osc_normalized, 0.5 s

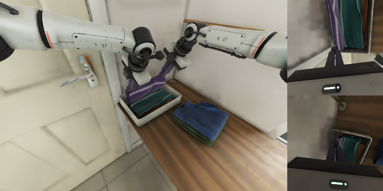R 687 -105 147, 33 31 -89, -73 -51 -45, 6. L 572 59 146, 40 21 -89, -72 -52 -45, 5. Base. Head 0 42. Camera 154 0 469, 74 0 -67, 0 -100 0

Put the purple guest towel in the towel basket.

[-0.065, -0.046, -0.154, -0.038, 0.052, 0.003, 0.93, -0.066, -0.050, -0.156, -0.036, 0.045, -0.001, 1.00, 0.000, 0.000, 0.000, 0.000, 0.000]
